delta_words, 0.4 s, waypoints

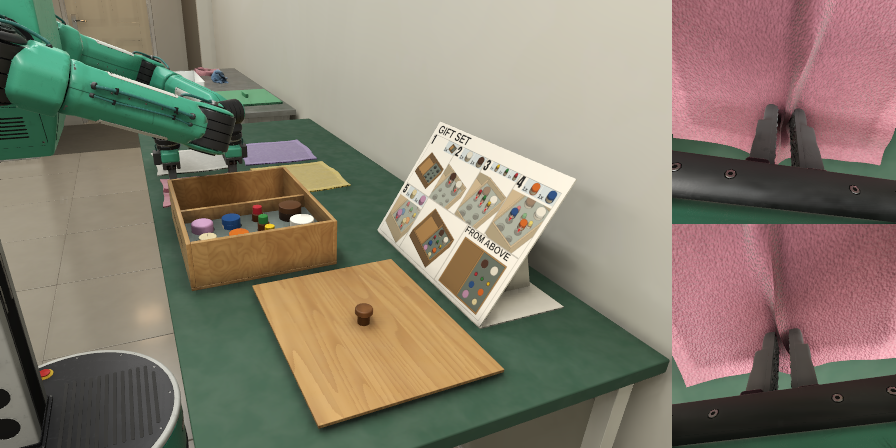R -463 529 1370, 1 100 1, 33 1 -94, 11. L -301 529 1421, -1 100 0, -32 -1 95, 13. Base. Camera 544, 1 42 91, 100 -1 0

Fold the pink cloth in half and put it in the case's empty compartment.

R down 3 tipaway 0 close 4 L down 3 tipaway 0 close 6 B500500500
